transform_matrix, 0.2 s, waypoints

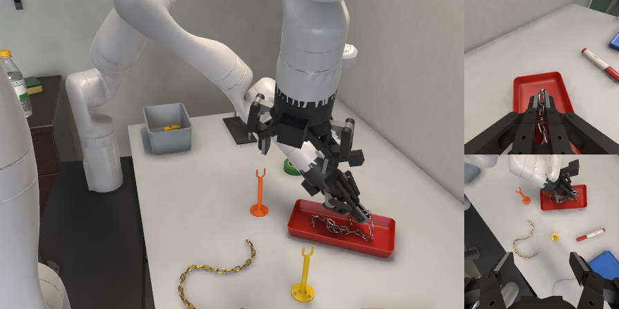R 431 -176 307, 8 34 -94, 85 -52 -12, 85. L 625 -47 67, 59 -49 -64, -63 -78 0, 8. Camera 252 -683 636, 14 84 -53, 99 -16 0
right matrix: 0.527 0.846 0.079 0.431 0.783 -0.520 0.340 -0.176 0.329 -0.117 -0.937 0.307; gripper: 0.085
left matrix: 0.498 -0.631 0.595 0.625 -0.403 -0.775 -0.486 -0.047 0.768 0.002 -0.641 0.067; gripper: 0.008

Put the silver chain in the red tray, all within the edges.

right matrix: 0.527 0.846 0.078 0.431 0.784 -0.520 0.341 -0.176 0.329 -0.118 -0.937 0.307
left matrix: 0.496 -0.631 0.597 0.628 -0.402 -0.776 -0.486 -0.049 0.770 0.001 -0.638 0.051; gripper: 0.000
